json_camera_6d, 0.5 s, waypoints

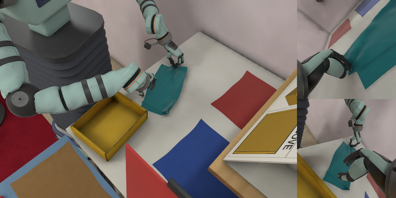R -9 -31 875, 1 58 81, 52 -69 50, 33, tips 13 16 104, 18 63 106, 3 62 106. L 116 -153 1052, 5 60 80, -89 -33 30, 0, tips 14 -37 101, 18 -48 105, 3 -45 104. Base. Camera 780, -1 -58 -81
{"right": {"position": [-0.009, -0.031, 0.875], "rotation": [-0.852, -0.423, 0.310, 0.524, -0.693, 0.495], "gripper": 0.033, "thumb": [0.013, 0.016, 0.104], "index": [0.018, 0.063, 0.106], "middle": [0.003, 0.062, 0.106]}, "left": {"position": [0.116, -0.153, 1.052], "rotation": [-0.445, 0.730, -0.519, -0.894, -0.333, 0.300], "gripper": 0.000, "thumb": [0.014, -0.037, 0.101], "index": [0.018, -0.048, 0.105], "middle": [0.003, -0.045, 0.104]}, "base": [0.000, 0.000, 0.000]}

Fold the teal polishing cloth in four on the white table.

{"right": {"position": [-0.009, -0.031, 0.875], "rotation": [-0.852, -0.423, 0.310, 0.524, -0.693, 0.495], "gripper": 0.033, "thumb": [0.013, 0.016, 0.104], "index": [0.018, 0.063, 0.106], "middle": [0.003, 0.062, 0.106]}, "left": {"position": [0.116, -0.154, 1.048], "rotation": [-0.445, 0.730, -0.518, -0.894, -0.333, 0.299], "gripper": 0.000, "thumb": [0.018, -0.067, 0.082], "index": [0.016, -0.022, 0.091], "middle": [0.004, -0.034, 0.098]}, "base": [0.000, 0.000, 0.000]}
